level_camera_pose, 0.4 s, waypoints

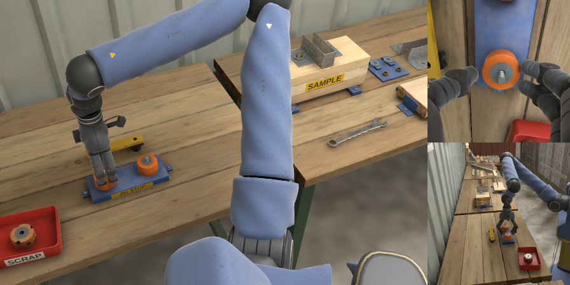R -298 956 855, 0 100 0, 41 0 -91, 55, tips 0 -39 177, 15 38 178, -15 39 178. Base. Camera 1035, 0 71 71, 100 0 0
R426739464500600500541500409055t500500500i500500500m500500500 B500500500

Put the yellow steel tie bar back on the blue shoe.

R427727483500600500541500409064t500495500i500505500m500503500
